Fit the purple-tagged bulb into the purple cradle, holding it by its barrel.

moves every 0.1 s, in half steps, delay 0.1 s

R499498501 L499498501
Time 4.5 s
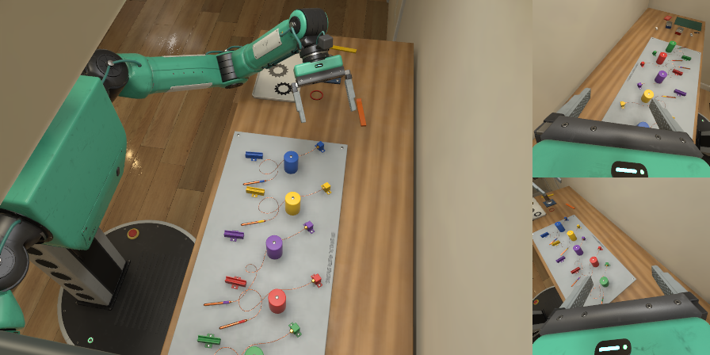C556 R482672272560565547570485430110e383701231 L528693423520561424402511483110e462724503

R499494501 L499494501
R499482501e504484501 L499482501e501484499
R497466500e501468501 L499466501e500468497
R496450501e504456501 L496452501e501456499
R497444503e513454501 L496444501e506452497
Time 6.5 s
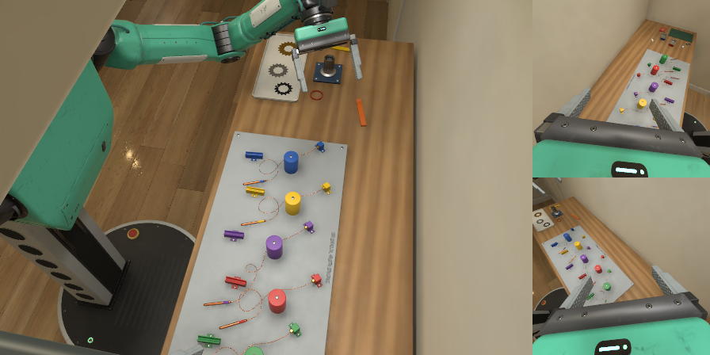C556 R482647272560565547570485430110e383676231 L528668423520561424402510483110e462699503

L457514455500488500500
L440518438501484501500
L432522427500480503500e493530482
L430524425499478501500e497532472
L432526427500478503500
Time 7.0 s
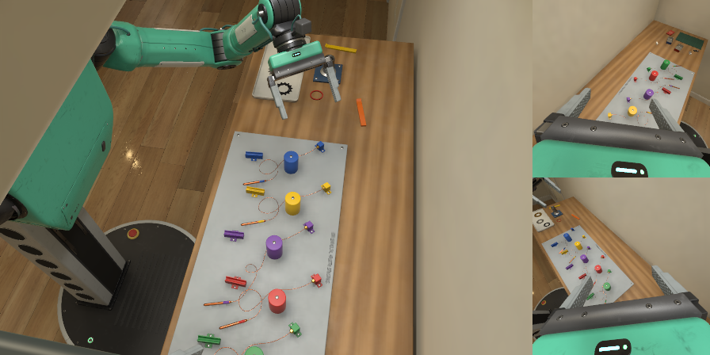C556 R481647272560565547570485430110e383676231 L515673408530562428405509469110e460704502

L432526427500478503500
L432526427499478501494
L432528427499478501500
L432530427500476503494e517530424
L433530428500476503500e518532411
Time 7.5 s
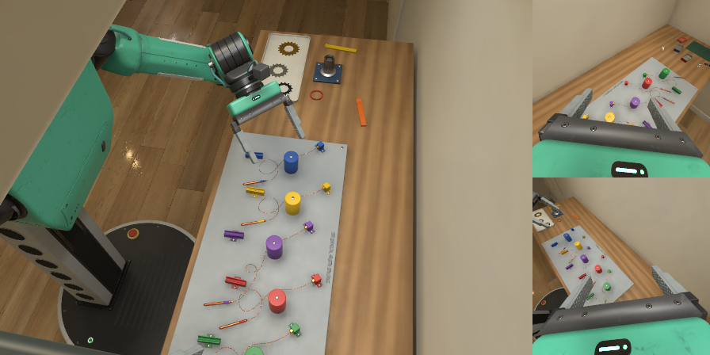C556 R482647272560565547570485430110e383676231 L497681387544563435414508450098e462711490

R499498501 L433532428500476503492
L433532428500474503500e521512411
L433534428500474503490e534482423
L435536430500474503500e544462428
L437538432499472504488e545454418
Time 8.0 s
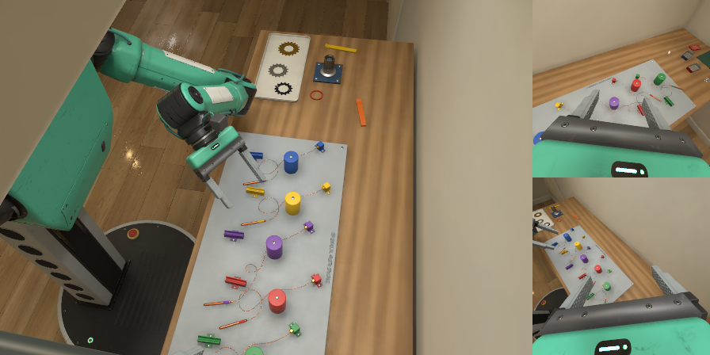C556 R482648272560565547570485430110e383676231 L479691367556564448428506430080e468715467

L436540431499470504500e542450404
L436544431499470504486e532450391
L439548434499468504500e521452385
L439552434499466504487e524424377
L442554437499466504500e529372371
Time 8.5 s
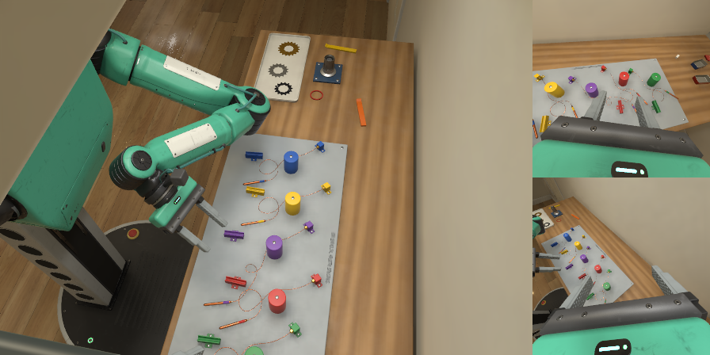C556 R482648272560565547570485430110e383676231 L463703348567565465452503413044e478702440

L447558442499464504491e515360368
L455562449497464503500e488394376
L462564456497464503500e468444393
L470566465499462504500e460476410
L479566473499464504500e462490428
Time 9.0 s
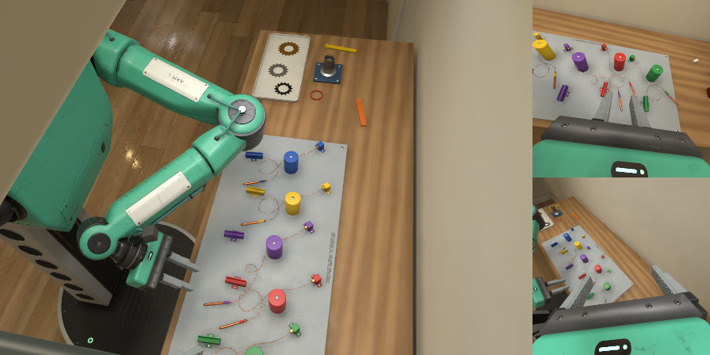C556 R482648272560565547570485430110e384676231 L451720333575565489484502401032e478675406

L487566482497470503500e467494445
L494558492497476503497e476488459
L501548499499482501497e484496476
L504532501499488501497e491510492
L500512503500496503497e499510501
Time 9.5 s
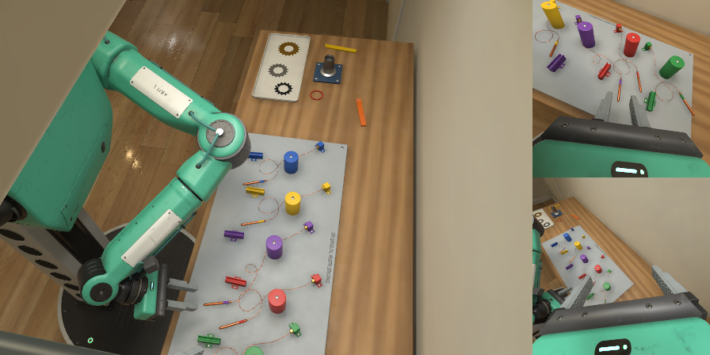C556 R482648272560565547570485430110e384676231 L450736330575566506508500400032e470672392

L499502504500500503497e500500500
L497498503500500500497e501500501
L499498501e499502499
hold
hold
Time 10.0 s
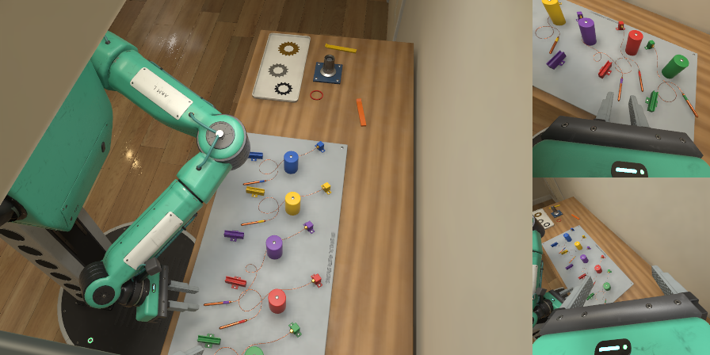C556 R482648272560565547570485430110e384676231 L450737330574567507509501400029e469674392

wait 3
L497496503
hold
L499496504
L499498504
hold
L500502503500500500491
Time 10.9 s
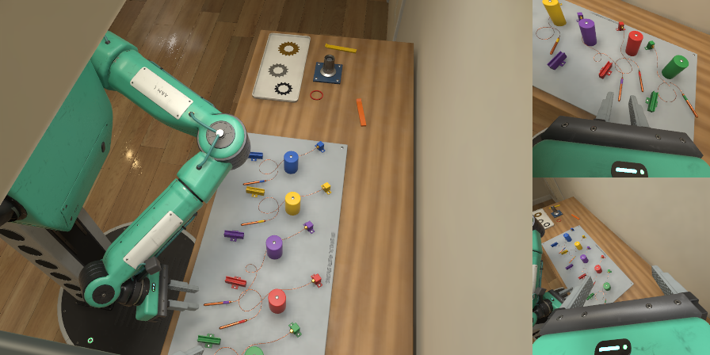C556 R482648272560565547570485430110e384676231 L450737330574567507509501400029e470673392

L508512503
L516524504
L518532504
L518534504497502500500
L513528504
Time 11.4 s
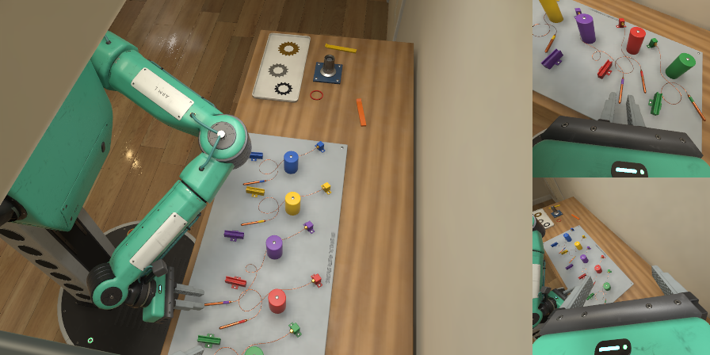C556 R482648272560565547570485430110e384676231 L453741330574567507509501400020e470675393

L507520504
L503514503
L500508503
L499502501
L499500501
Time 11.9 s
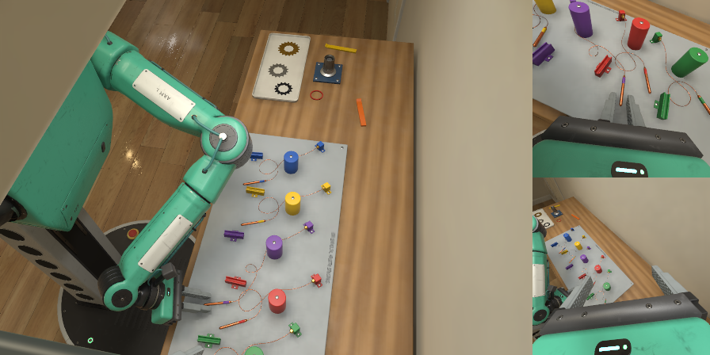C556 R482648272560565547570485430110e384676231 L455747331574567506508500400020e470677394

L499500501500500500480
hold
hold
hold
L501496501
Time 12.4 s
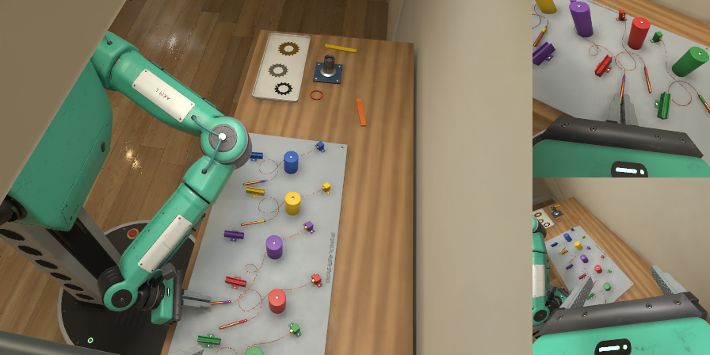C556 R482647272560565547570485430110e384676231 L455747331574567506508500400004e470678394

L500486503499500501500
L499476504500500503500
L499468507500500503500
L500468506500500503500
L500478503500500503500
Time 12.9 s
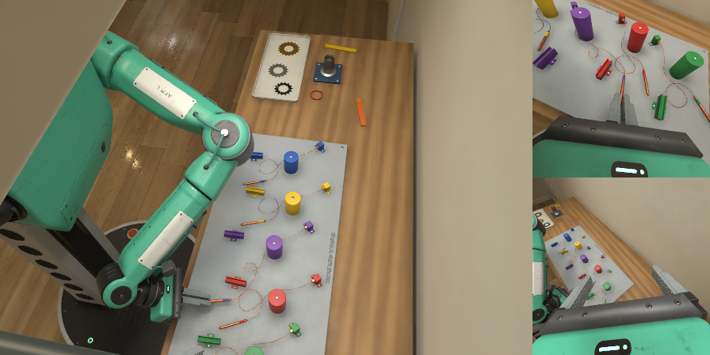C556 R482648272560565547570485430110e384676231 L455743331573568506508500400004e472675396

hold
hold
hold
hold
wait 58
L501494516501504501500
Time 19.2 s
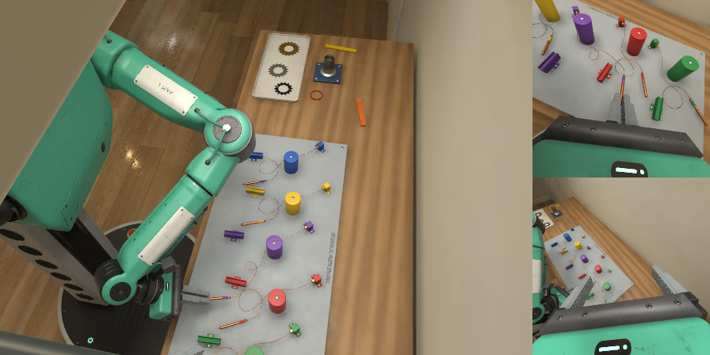C556 R482648272560565547570485430110e384676231 L455741331572569506508500400004e472674396

L506492528503506506500
L511490542504508507500
L513490552506512508500
L513490555507514507500
L513490558507512507500e530470552
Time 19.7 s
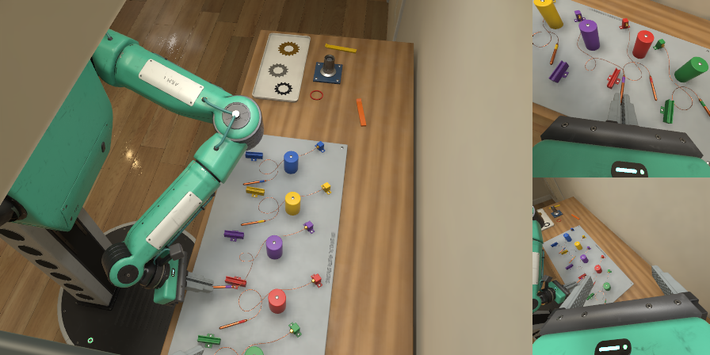C556 R482648272560565547570485430110e384676231 L458739339569573503501503400004e478671405

L512492557507512507500e526448542
L512494557509514506500e523442539
L512498557509514506500e520462545
L510500558509512506500e520474551
L512500559507512504500
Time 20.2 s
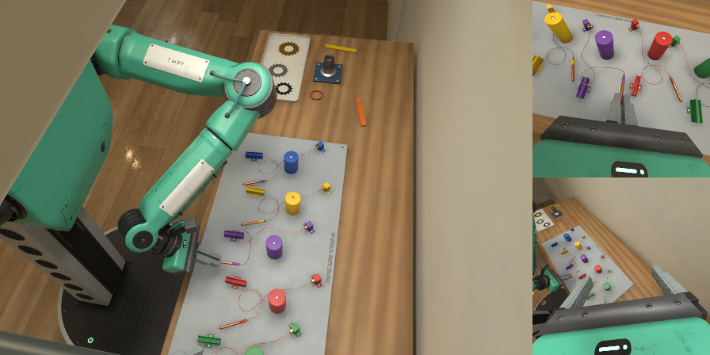C556 R482647272560565547570485430110e383675231 L461738354564577500488510401004e484660417

L509502559507514501500
L507506558506512500500
L506510557506512500500
L507510558506512500500
L510508558504512499500e506482542
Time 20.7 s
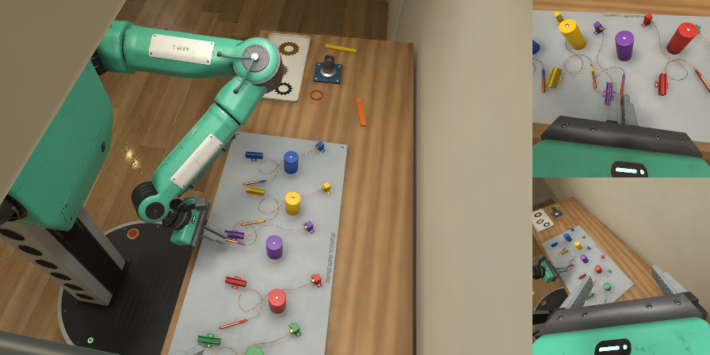C556 R482647272560565547570485430110e383675231 L464739369563578496476515404004e488656430

L514508557503510497500
L520506551503508497500
L528498528499498499500
L533490504492488497500
L507494484483484494500
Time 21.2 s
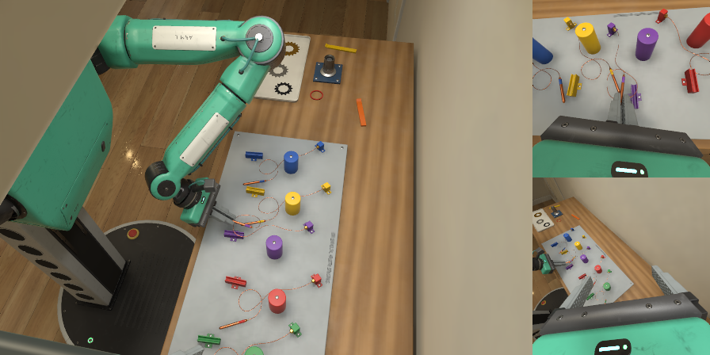C556 R482647272560565547570485430110e383675231 L469741382564577494469518406004e490652443

L476504476477484492500e497540469
L462508479479486490500
L463508486484490490500
L470508490487496493500
L477506494490498496500
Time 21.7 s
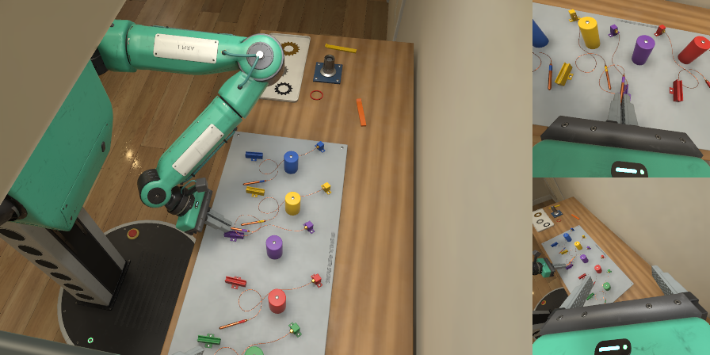C556 R482648272560565547570486430110e383675231 L465742377570571490483503402004e489661437

L487502499496498499500
hold
hold
hold
hold
L497500494
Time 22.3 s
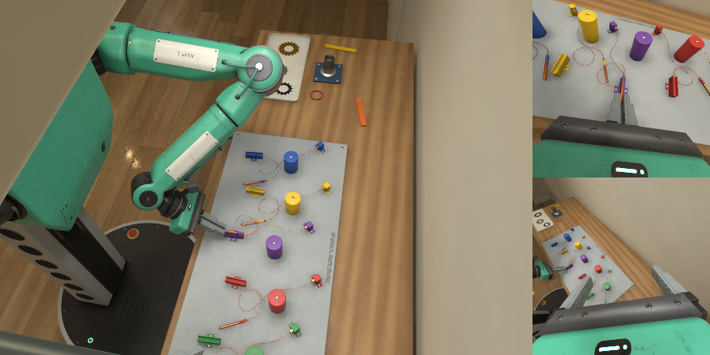C556 R482648272560565547570485430110e383675231 L462743376571569488484500401004e488665434

L496502484
L496506476501500501500
L496508473501500504500
L497510477e497502483
L497508483499502504500
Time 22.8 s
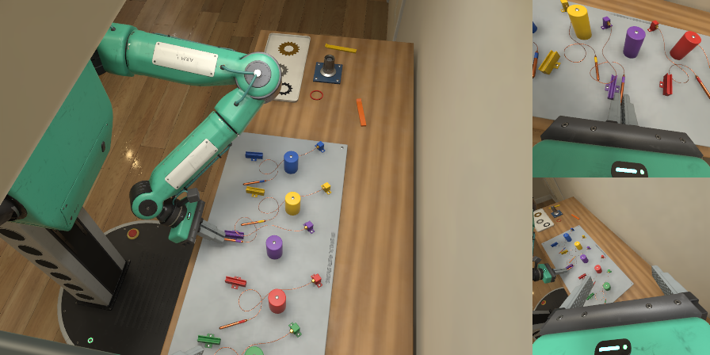C556 R482648272560565547570485430110e383675231 L461745370570571489484500401004e488667431

L497504492
L499500499
hold
hold
hold
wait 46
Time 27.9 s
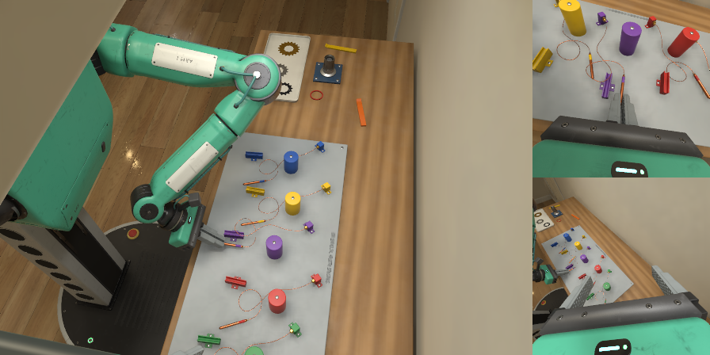C556 R482648272560565547570485430110e383676231 L461746368569572488483500401004e487667429

hold
hold
hold
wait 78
L499490501507500499500
L497480503514500497500
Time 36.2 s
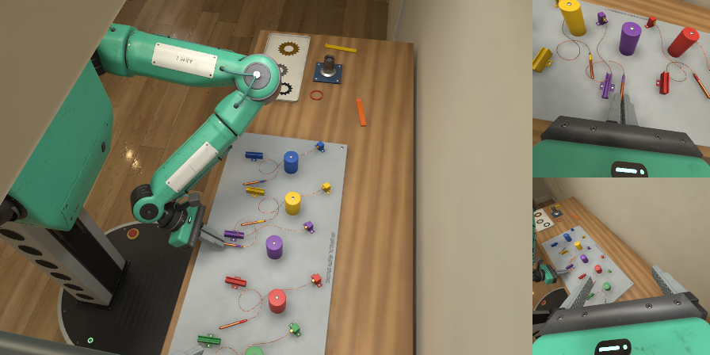C556 R482648272560565547570485430110e383676231 L461745368569572489483500401004e487667429

L499468504518502496500
L499462507521504496500e493450465
L499468516520506497500e496432467
L500478525513508499500e500448494
L502498530497504500500e506482520
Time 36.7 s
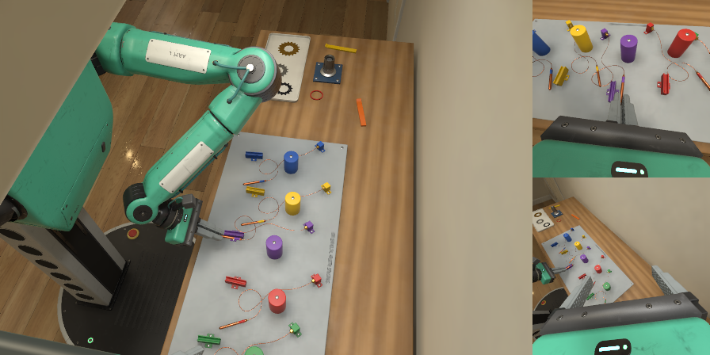C556 R482648272560565547570485430110e383676231 L461738370571571498480518404004e486656422

L503514528484500501500
L502522521479496502500
L499520513480494500500
L499516507484494499500
L499512504487494499500
